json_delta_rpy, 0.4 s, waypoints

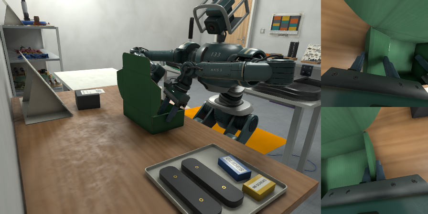R 481 -91 30, 59 2 -81, 1 -100 -2, 10. L 470 138 65, 35 -24 -91, -9 -97 22, 52. Base. Camera 965 807 399, -54 -77 -34, -82 56 3

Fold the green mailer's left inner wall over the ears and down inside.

{"right": {"position": {"x": 0.0, "y": -0.4, "z": -10.9}, "rotation": {"roll": 0.1, "pitch": -0.2, "yaw": -0.3}, "grip": 0.07}, "left": {"position": {"x": 2.7, "y": -0.5, "z": -16.5}, "rotation": {"roll": 7.9, "pitch": -6.6, "yaw": 3.5}, "grip": 0.41}, "base": {"forward": 0.1, "left": 0.0, "turn_left": 0.0}}
